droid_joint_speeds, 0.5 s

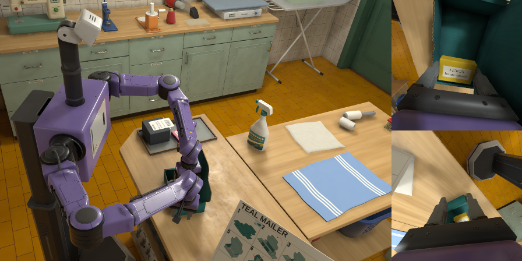R joints 98 61 81 106 -46 -96 -16, 481 -224 1035, -6 23 -97, -100 2 7, 46. L joints 91 16 77 88 -61 -93 28, 485 -3 952, -1 1 -100, 95 32 0, 78. Torso joints 822. Base. Camera 495 -1104 2111, 0 79 -62, 99 7 9

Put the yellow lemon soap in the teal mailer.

[0.00, 0.00, 0.00, 0.00, 0.00, 0.00, -0.01, 0.51, 0.00, -0.06, -0.01, -0.07, 0.02, 0.00, -0.01, 0.24, 0.000, 0.000, 0.000, 0.000]
